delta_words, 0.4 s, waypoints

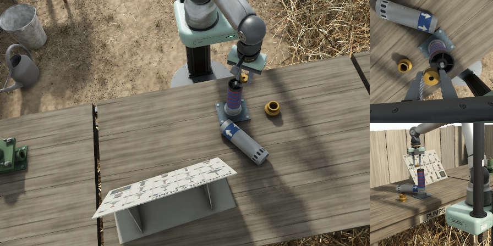R 131 885 608, 0 100 0, -90 0 43, 28. Base. Camera 1124, -7 89 45, 100 8 0

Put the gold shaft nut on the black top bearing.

R left 26 down 2 ccw 9 close 15 B500500500
